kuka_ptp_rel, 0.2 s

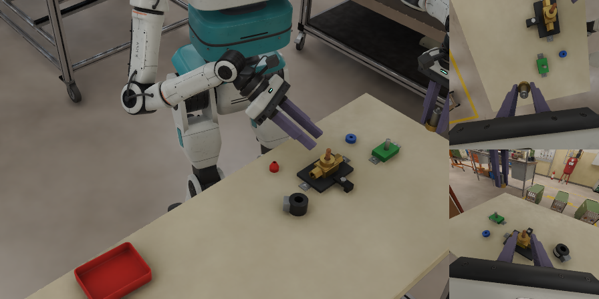R joints 20 20 -32 124 -152 69 5, 505 -12 98, 63 56 -54, 67 -75 0, 35. L joints 84 26 -64 56 72 -106 130, 605 246 143, 0 0 -100, -97 -23 0, 33. Torso joints 362. Base. Camera 1388 -600 1004, -69 28 -67, 38 93 0

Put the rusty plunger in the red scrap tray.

R: PTP_REL {A1 0.78, A2 -1.59, A3 -1.17, A4 -3.67, A5 -0.97, A6 -2.05, A7 -0.83}
R: GRIP(31.2)
L: GRIP(22.1)
